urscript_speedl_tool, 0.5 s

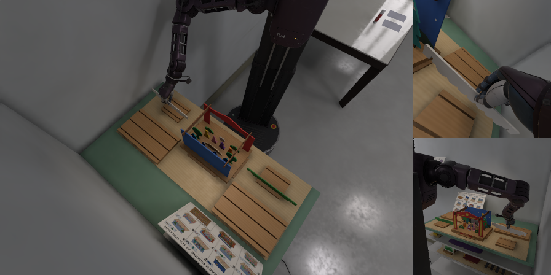R -201 962 661, -5 100 -6, -64 -8 -77, 0, tips 13 32 104, 19 45 105, 5 44 105, -8 34 48, -18 34 44. Base. Camera 1953, 0 90 43, 100 0 0

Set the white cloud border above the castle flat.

speedl(in_tool([0.114, 0.014, -0.178, 0.00, 0.00, 0.00]), a=5)
rq_move(255)
set_thumb([0.000, 0.000, 0.000])
set_index([0.000, 0.000, 0.000])
set_middle([0.000, 0.000, 0.000])
set_ring([-0.002, 0.002, -0.001])
set_little([0.000, 0.002, -0.002])
set_base([0.000, 0.000, 0.000])
